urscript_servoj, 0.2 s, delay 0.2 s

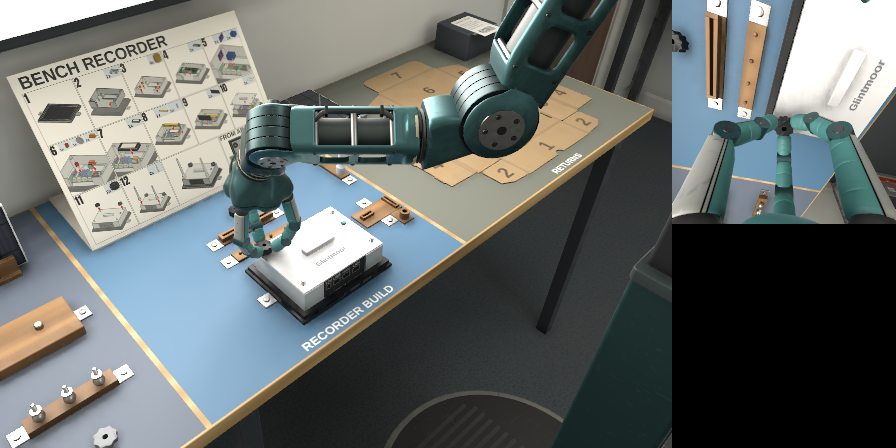R joints -50 14 77 -37 -74 -112, 391 272 871, 0 0 -100, -97 23 0, 18, tips 0 -17 152, 16 9 152, -14 8 152. Torso joints 822. Base. Camera -182 643 1486, 56 -51 -65, -67 -74 1
servoj([-0.8732, 0.2374, 1.3473, -0.6388, -1.2890, -1.9471])
rq_move(224)
set_thumb([0.000, -0.017, 0.152])
set_index([0.016, 0.009, 0.152])
set_middle([-0.014, 0.008, 0.152])
set_torso([0.822])
set_base([0.000, 0.000, 0.0000])

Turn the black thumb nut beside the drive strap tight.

servoj([-0.8761, 0.4750, 0.9685, -0.6228, -1.7716, -1.1242])
rq_move(250)
set_thumb([0.000, -0.005, 0.146])
set_index([0.002, 0.000, 0.144])
set_middle([0.000, 0.000, 0.144])
set_base([0.000, 0.000, 0.0001])
